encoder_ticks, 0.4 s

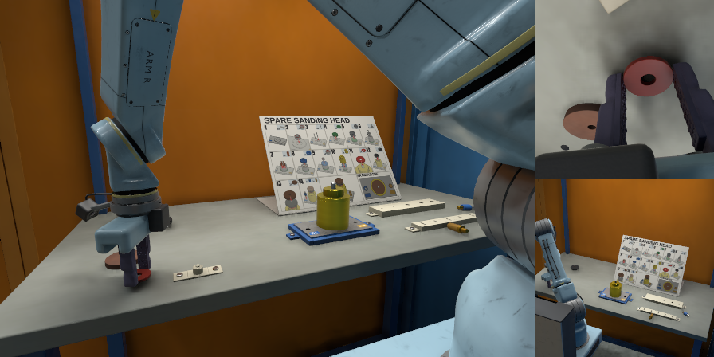R joints -57 39 -20 111 13 38 121, 413 327 20, 0 0 -100, -95 31 0, 34. Torso joints 520. Camera -29 265 229, 93 -31 -18, -32 -95 -1
1398,2495,1826,3311,2193,2486,3421,34,520

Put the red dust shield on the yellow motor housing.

1442,2400,1802,3390,2156,2499,3353,0,520
